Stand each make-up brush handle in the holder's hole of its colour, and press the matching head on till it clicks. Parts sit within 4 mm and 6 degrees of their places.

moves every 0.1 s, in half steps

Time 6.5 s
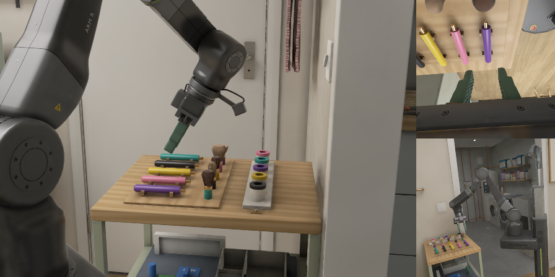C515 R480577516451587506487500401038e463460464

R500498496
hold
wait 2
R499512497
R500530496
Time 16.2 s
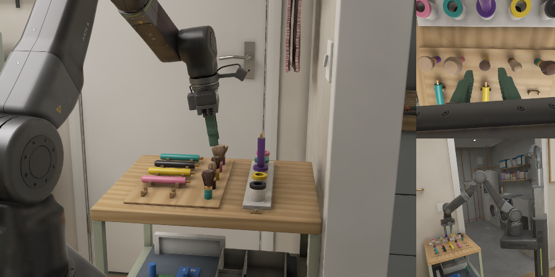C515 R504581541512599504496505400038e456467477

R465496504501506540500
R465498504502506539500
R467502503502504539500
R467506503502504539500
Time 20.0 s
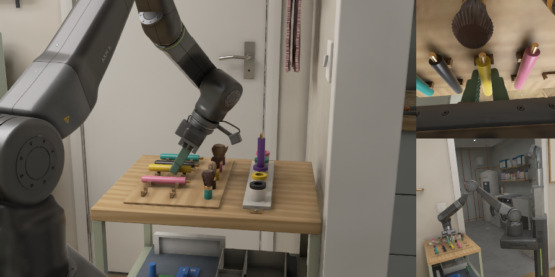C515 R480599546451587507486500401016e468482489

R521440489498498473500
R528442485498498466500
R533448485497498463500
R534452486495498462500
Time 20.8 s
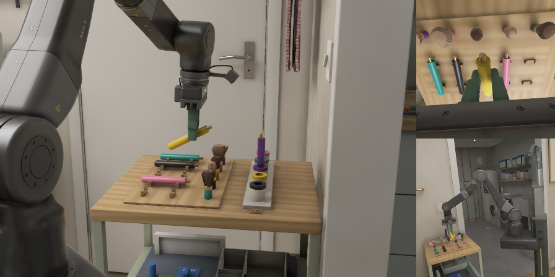C515 R493577540499600502489502401016e453464475

R542462481496498460500
R546470479496498460500
R551478475496498460500
R555486473496498460500
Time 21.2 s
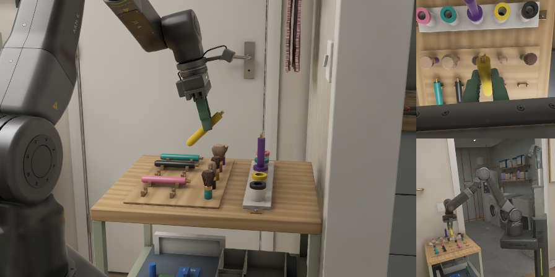C515 R501571537525597499491502400016e450461471

R558490470498498461500
R558492470498498461500
R560494471496498460500
R558494470496498460500
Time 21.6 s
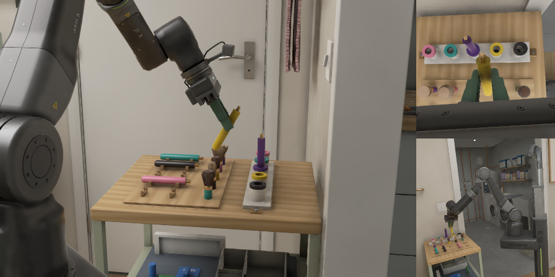C515 R515569530554584498493502400016e451461470

R557496472496498460500
R553502474496498460500
R547512477496498460500
R539522479497498463500
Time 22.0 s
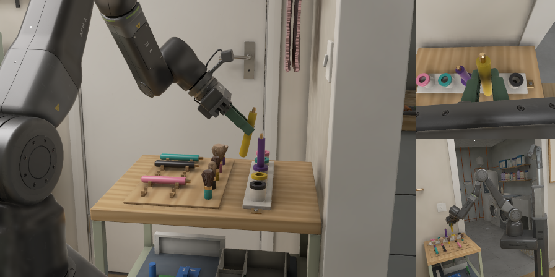C515 R527570525576565496494500400016e456464474

R531526484498496468500
R521518489499498478500
R510508495499498486500
R502502497
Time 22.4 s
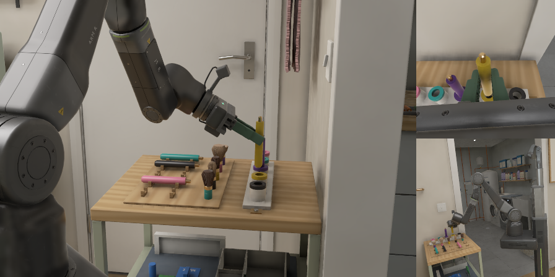C515 R531575523586551497496500400016e461469479

hold
R501498498
hold
hold
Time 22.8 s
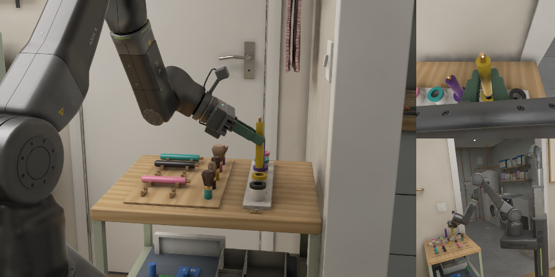C515 R532575523586550497497500400016e461470479

hold
R499508497
R500520496
R500526496
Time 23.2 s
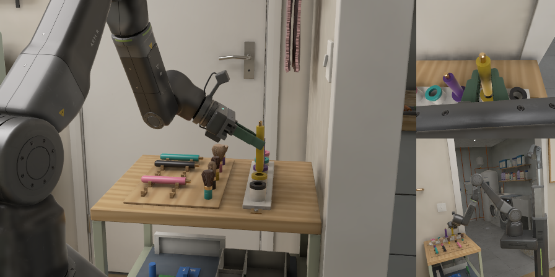C515 R532578523586550497496500400016e462471480

R499528497
R499534497502500501500
R499540497
R499534497
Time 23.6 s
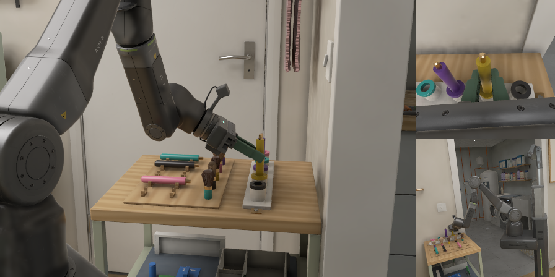C515 R532586523586551497496500400016e464475484

R498524499500500500522
hold
R498502499
hold
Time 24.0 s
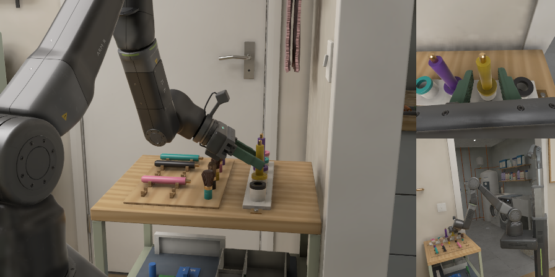C515 R532588523586551497496500400038e465478486

hold
hold
R487490499501500503500
R471482498500500507500
R451474500503500518500
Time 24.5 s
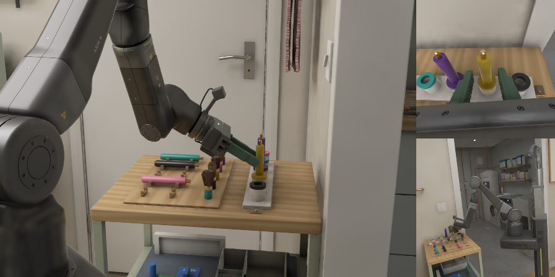C515 R527586523584554497496500400038e463476485

R443472500504502528500
R450478502502502534500
R463488503501502536500
R470492503503502537500
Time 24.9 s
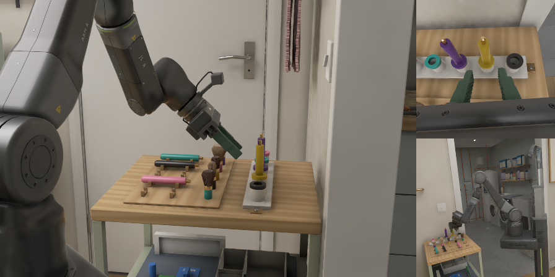C515 R518582524568573497495501400038e455467478

R468490502505504538500
R468490502503504537500
R467492503503502537500
R467494503502502539500
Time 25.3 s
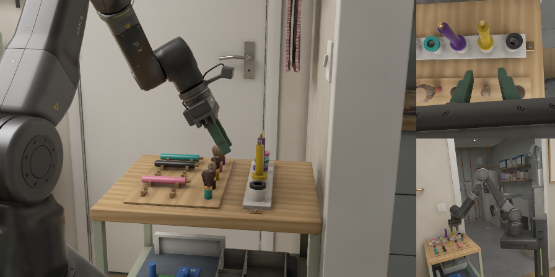C515 R511580525546589499493502400038e452462472

R466494502502502539500
R466496502505502538500
R466498502505502538500
R466502502503502537500
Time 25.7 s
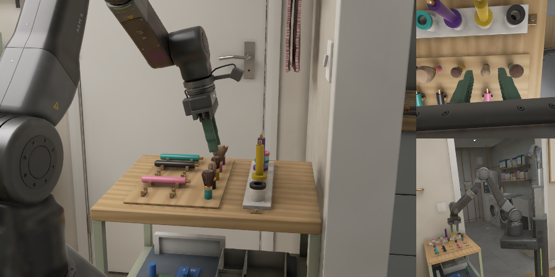C515 R504580526520598501491503400038e453461469

R465504504502502539500
R463506503502502539500
R465506504505502538500
R465506504505502538500
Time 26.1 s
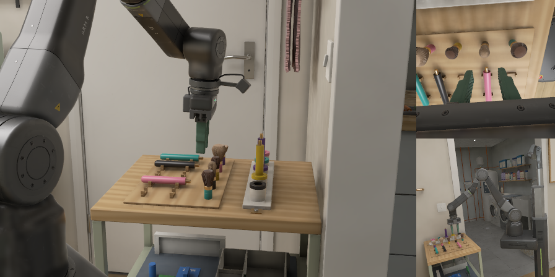C515 R497582527492600503489502401038e457462470

R466506502503502537500
R464506501503502537500
R465504504503502537500
R467502503504502535500
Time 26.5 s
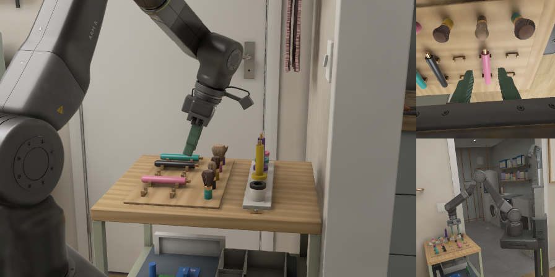C515 R490583528469595505487501401038e463465472

R473500502504502531500
R481500500502502523500
R488500500500500512500
R494500499500500504500
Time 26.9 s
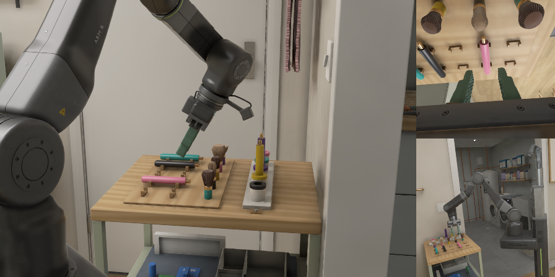C515 R486583529453588507486500401038e467468474

hold
hold
hold
R494514499
R486532501
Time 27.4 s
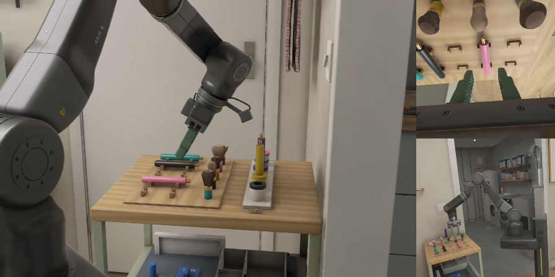C515 R485586529453588507486500401038e467469474

R476558501
R468572502
R471564501
R478546501
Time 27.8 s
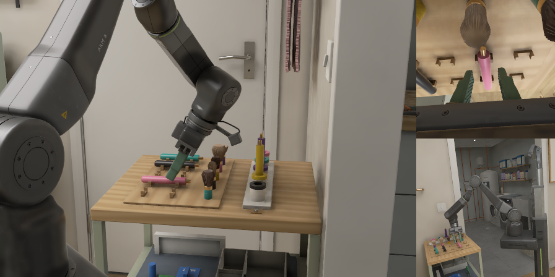C515 R479599530453588507486500401038e468474481

R487528499
R491518499
R496508500
hold
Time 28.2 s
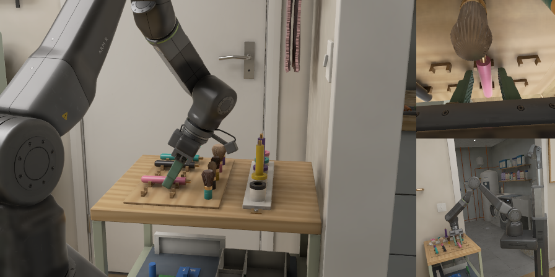C515 R477603530453588507486500401038e468476484

hold
R499498497500500500462
hold
hold
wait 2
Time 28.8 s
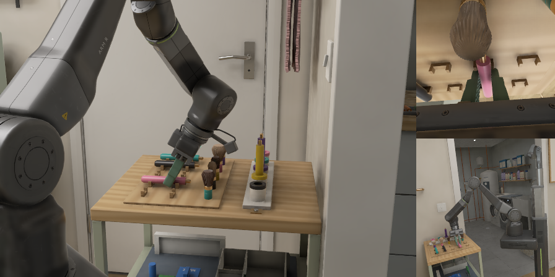C515 R477603530453588507486500401016e468476484

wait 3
R501480498
R503460499499500497500
R515444507499498486500
R527438514500498474500
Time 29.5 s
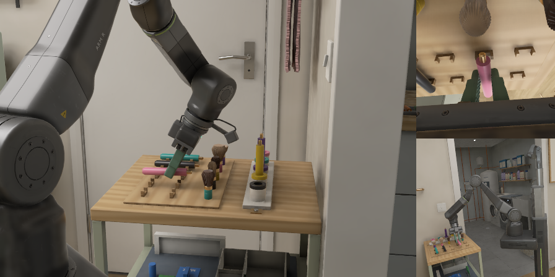C515 R479596531457590506486500401016e465472480

R536438522498498466500
R540442522497496463500
R542446523498496461500
R543446522499498460500
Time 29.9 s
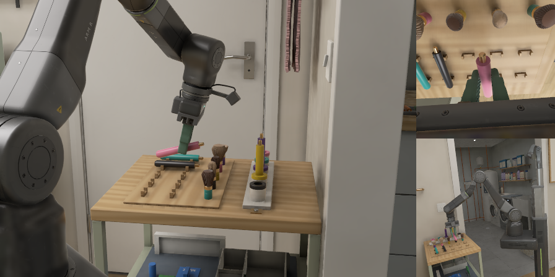C515 R487583536481598504489502401016e457466475

R542448523499498460500
R545450526498496461500
R549460528498496461500
R551468531498496461500
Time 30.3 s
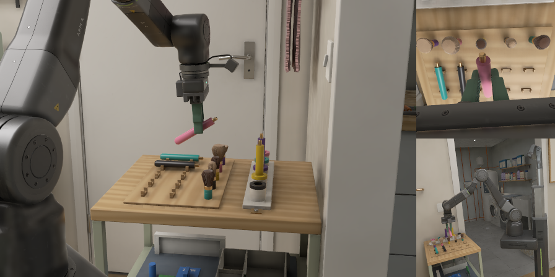C515 R497573542510599502492503400016e452464474

R554478534496498460500
R560484537497498458500
R561490538499496460500
R563494539498496461500
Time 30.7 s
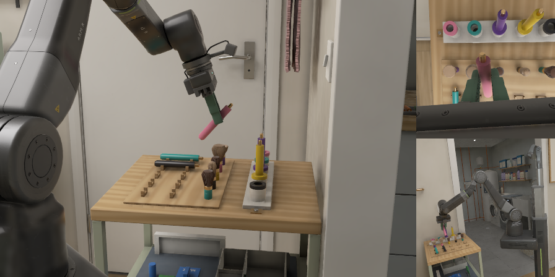C515 R509570550538592501495503400016e451467480

R565494540498496461500
R565494540499496460500
R563494539499496460500
R561496538499498460500
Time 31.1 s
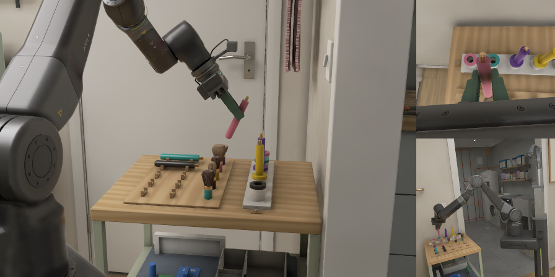C515 R521569558560580501498502400016e454475488

R558502536498498461500
R554512534498496461500
R548522529498496461500
R539526524499496467500
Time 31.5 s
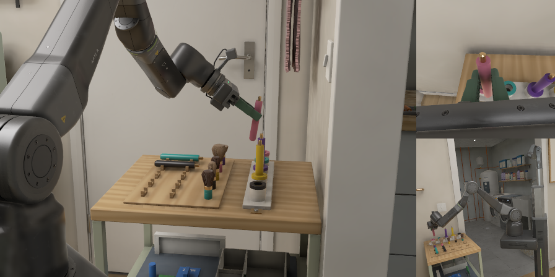C515 R534572567582557501500500400016e458486497

R524520515500498477500
R513512506501498487500
hold
hold
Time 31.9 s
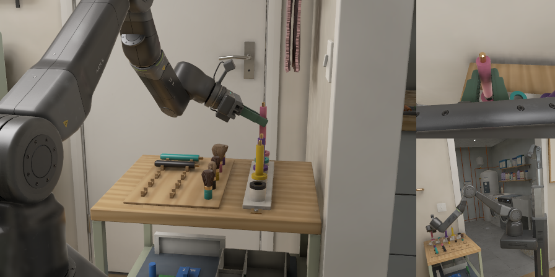C515 R538575569588547502502500400016e460492501

hold
hold
R502508497
R505520496
R503526495
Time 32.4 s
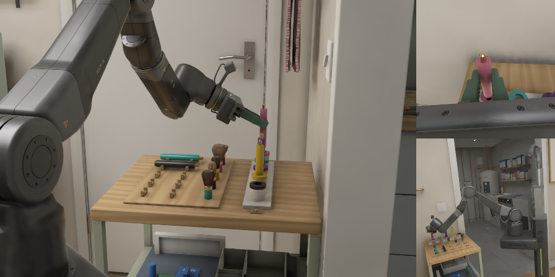C515 R538577569588548502502500400016e461493501

R500526496
R499532497
R499540497
R499536497
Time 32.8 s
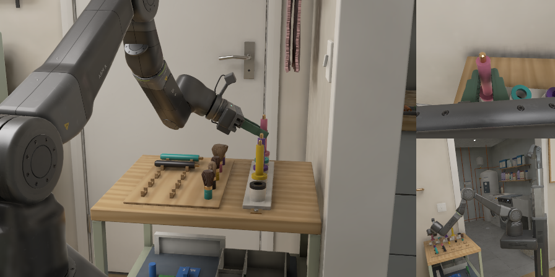C515 R538584569588548502502500400016e462497504

R499524497500500500522
R499510497
hold
hold
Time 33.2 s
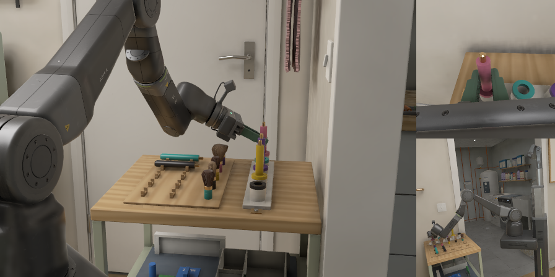C515 R538588569588547502502500400016e463500505

hold
hold
hold
hold
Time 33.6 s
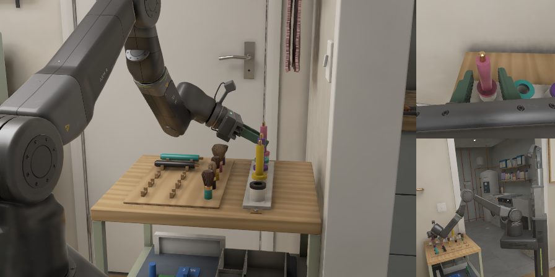C515 R538588569588548502502500400038e463500505

hold
hold
R485490498500500504500
R469482497499500509500
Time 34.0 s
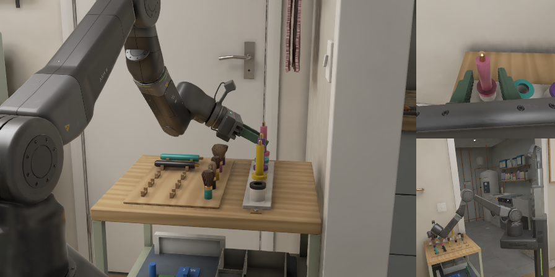C515 R537588569587549502502500400038e462499504

R452472498500502519500
R443470500501502529500
R450476502504502535500
R462488500503504537500
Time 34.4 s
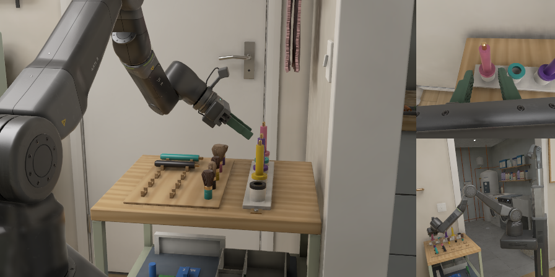C515 R527582569577564502501501400038e456490501

R469492500502504539500
R470490503502504539500
R468490502502504539500
R467492503502504539500
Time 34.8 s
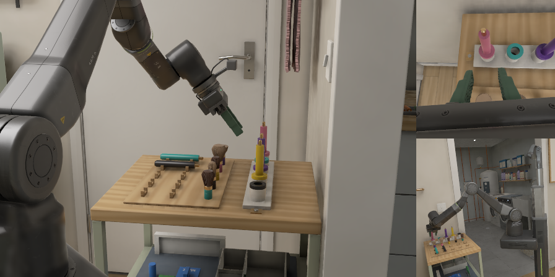C515 R521581570559581501498502400038e455486498

R467490503504504540500
R467492503504502540500
R466496502502502539500
R466498502502504539500
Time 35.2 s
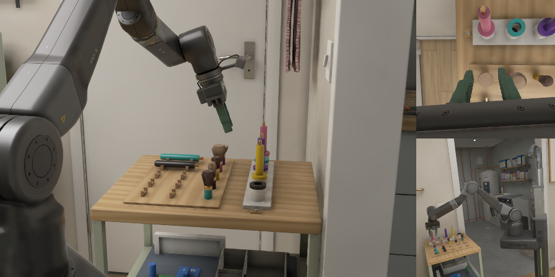C515 R513580571531595501495503400038e457485496

R466502502502504539500
R466504502502504539500
R465506504502504539500
R466504502503504537500
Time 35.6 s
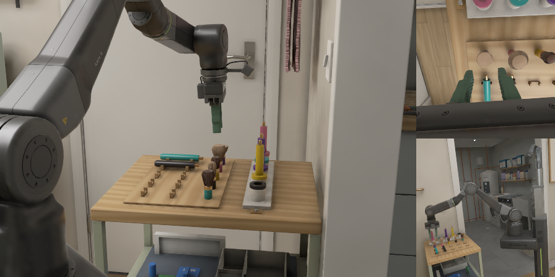C515 R507581573506600502491503400038e461487497

R466506502505502538500
R466506502504502540500
R465504504502504539500
R465502504502504539500
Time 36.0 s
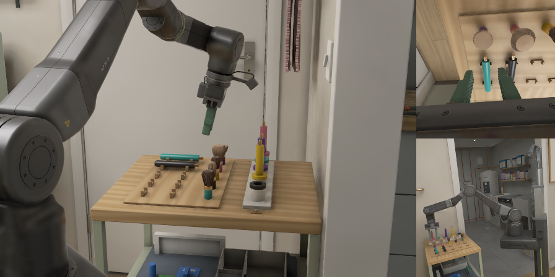C515 R498583574475597505488502401038e466491498

R468502502503502537500
R473502502502502532500
R480502502501502522500
R488500500502502513500
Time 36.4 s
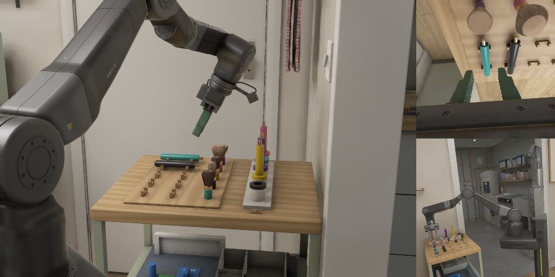C515 R493583575456589506486500401038e471496499

R495498497501500506500
hold
hold
R494514499
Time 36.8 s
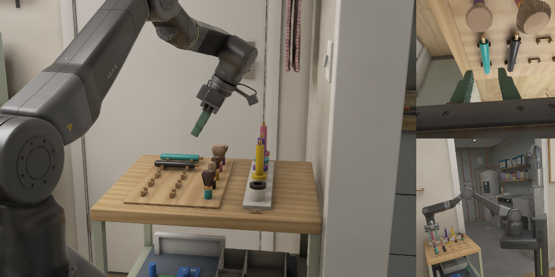C515 R492584575452588507486500401038e471496499

R487532499
R474556500
R468570502500498500500
R471564501
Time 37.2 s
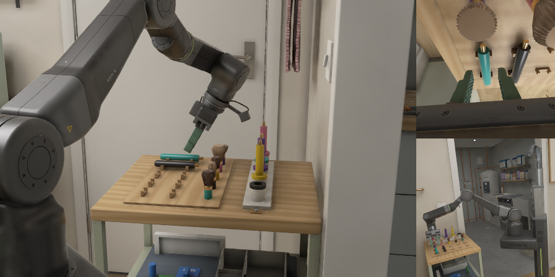C515 R487594576452588506487500401038e470500502

R478546501
R486526501
R489518498
hold
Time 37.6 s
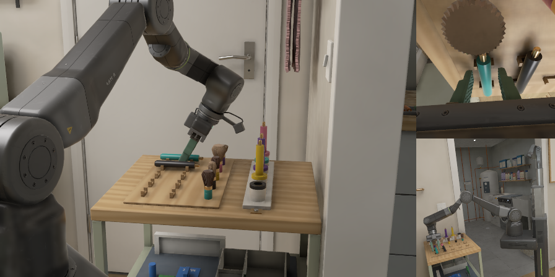C515 R484603576452588506487500401038e469503504

hold
hold
R501498498500500500462
hold
hold
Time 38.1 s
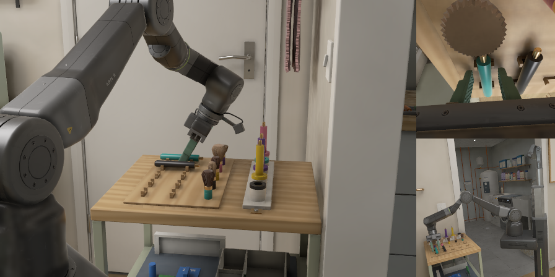C515 R484603576452588506487500401038e469503504

hold
hold
hold
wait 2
R499480497
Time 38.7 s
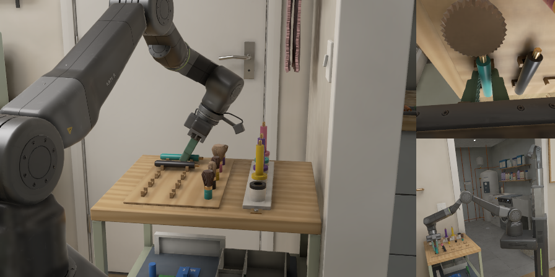C515 R484602576452588506487500401016e469503504

R502460497501500498500
R512444491501498487500
R523440489502494473500
R528440485503492464500
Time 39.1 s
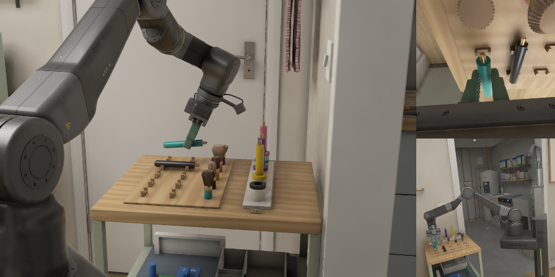C515 R487591575463593506490503401016e466495501

R531446484503494462500
R534450483501494461500
R536450484501492461500
R534450486502492459500
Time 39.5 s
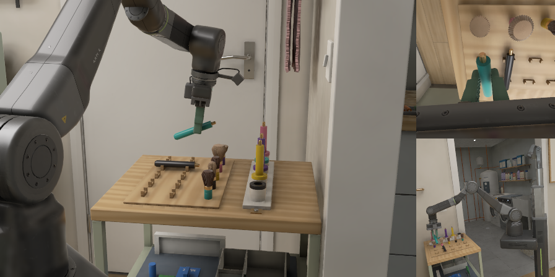C515 R493582572487599506495505400016e459484495

R536450484504494460500
R539456482503494462500
R543462480503492462500
R546472479502492459500
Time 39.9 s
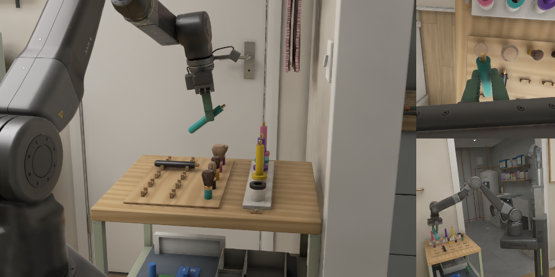C515 R503572569519598508504508400016e454477489

R550478477502494459500
R555486473501494461500
R560490471503492462500
R560492471504492460500
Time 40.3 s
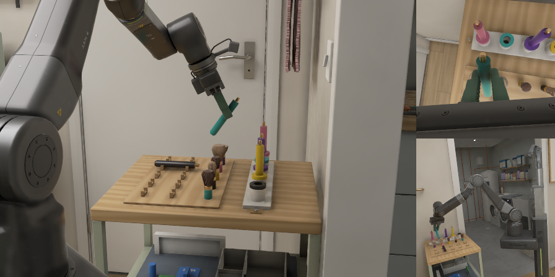C515 R515570563546588511511507401016e453473486

R558492470504494460500
R557494472504494460500
R557494472501492461500
R553502474501492461500
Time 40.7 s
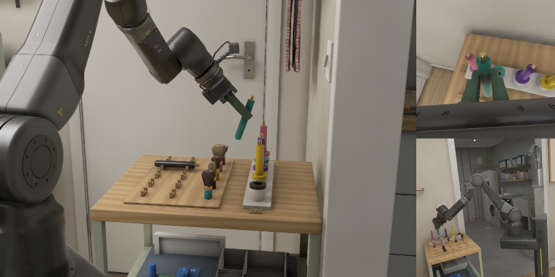C515 R527569558568571515518504402016e456472484

R547512477504492460500
R539522482503492462500
R530526486502494466500
R520520491503494476500
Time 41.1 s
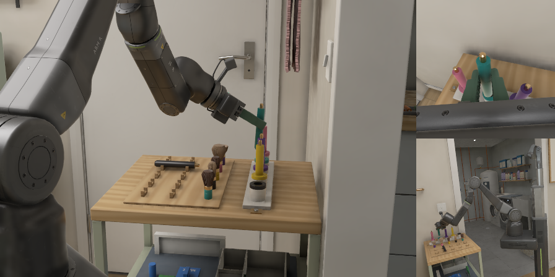C515 R534573555582553519522500402016e462476486

R510510495503496488500
hold
hold
hold
R502510497498500499500
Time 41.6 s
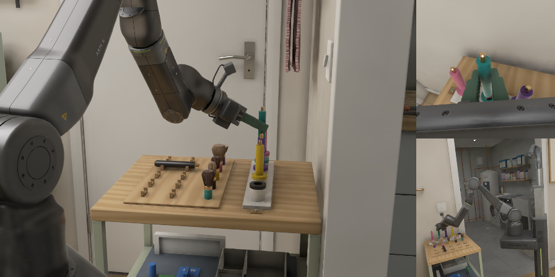C515 R536575554585549521524500403016e464478487

R503520495
R502526497
R501524498
R499532497
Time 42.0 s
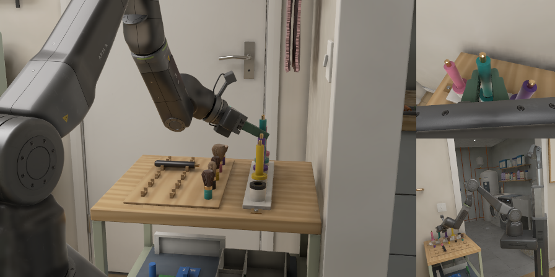C515 R536581554585548521524499403016e466481489

R499540497
R499536497
R499524497500500500522
R499510497
